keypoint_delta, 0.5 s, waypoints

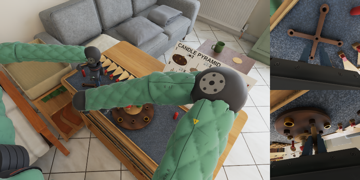R -83 713 464, 58 71 41, -57 0 82, 14. L -206 758 645, 0 100 0, 6 0 100, 27. Camera 1566, 1 79 61, 100 -2 0

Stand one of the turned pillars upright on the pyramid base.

R500512500492500512508500489 L500500500
